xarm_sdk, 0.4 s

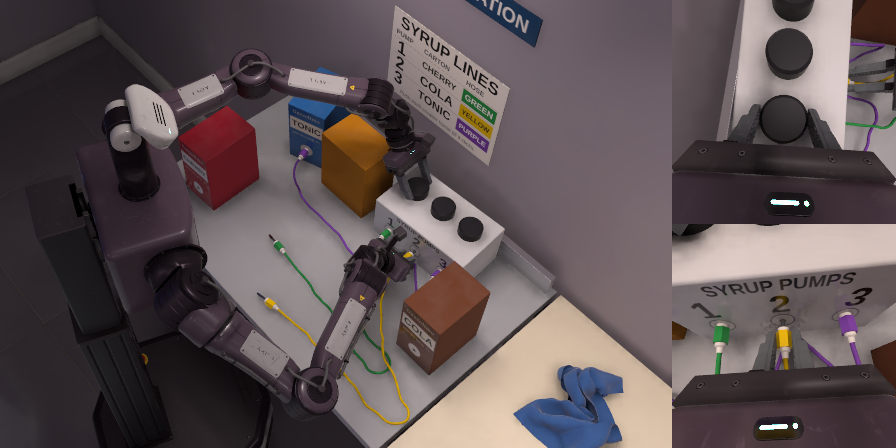R 620 -112 58, 69 29 -67, 39 -92 0, 19. L 701 14 150, 20 -46 -86, -92 -40 0, 60. Base. Camera 20 -1035 1704, 24 53 -81, 93 -38 2
right.set_servo_cartesian([620.1, -111.6, 58.5, 179.8, -48.3, 23.1])
right.set_gripper_position(150)
left.set_servo_cartesian([701.3, 13.7, 149.9, -179.9, -30.1, -66.7])
left.set_gripper_position(462)
base.move(0.0, 0.0, 0.0)

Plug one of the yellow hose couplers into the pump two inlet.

right.set_servo_cartesian([643.1, -103.7, 66.3, 181.1, -49.9, 21.2])
right.set_gripper_position(3)
left.set_servo_cartesian([698.3, 12.2, 150.2, -180.3, -30.0, -66.6])
left.set_gripper_position(385)
base.move(-0.2, -0.1, 0.0)
